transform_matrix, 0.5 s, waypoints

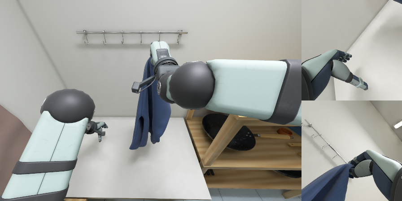R 534 -9 599, 91 11 -40, 40 7 92, 0, tips 12 31 105, 18 44 106, 3 44 107, -10 39 103. L 536 299 151, -1 0 -100, -100 0 1, 81, tips 13 10 103, 18 -89 104, 3 -89 105, -11 -90 102. Base. Head 0 35. Camera 142 1 686, 81 0 -58, 0 -100 0
right matrix: -0.132 0.396 0.909 0.534 0.991 0.070 0.113 -0.009 -0.019 0.915 -0.402 0.599; gripper: 0.000; thumb: 0.012 0.031 0.105; index: 0.018 0.044 0.106; middle: 0.003 0.044 0.107; ring: -0.010 0.039 0.103
left matrix: 0.000 -1.000 -0.007 0.536 -1.000 0.000 -0.003 0.299 0.003 0.007 -1.000 0.151; gripper: 0.081; thumb: 0.013 0.010 0.103; index: 0.018 -0.089 0.104; middle: 0.003 -0.089 0.105; ring: -0.011 -0.090 0.102
base: 0.000 0.000 0.000
head: 0.001 0.618

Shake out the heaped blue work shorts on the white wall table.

right matrix: -0.132 0.397 0.908 0.534 0.991 0.069 0.114 -0.009 -0.018 0.915 -0.402 0.599; thumb: 0.020 0.074 0.075; index: 0.014 0.016 0.089; middle: 0.005 0.026 0.097; ring: -0.010 0.039 0.102
left matrix: 0.000 -1.000 -0.007 0.537 -1.000 0.000 -0.020 0.298 0.020 0.007 -1.000 0.154
head: 0.001 0.621
